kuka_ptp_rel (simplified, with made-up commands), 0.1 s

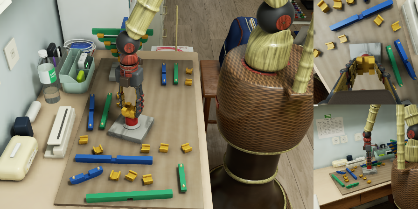R joints -10 19 40 92 1 28 -58, 553 93 118, 1 1 -100, 92 -40 0, 54. Torso joints 265. Camera 493 1158 955, -3 -79 -61, -100 4 0

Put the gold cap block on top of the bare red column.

PTP_REL {A1 -0.01, A2 -0.05, A3 0.02, A4 0.05, A5 -0.01, A6 -0.03, A7 0.01}
GRIP(65.1)
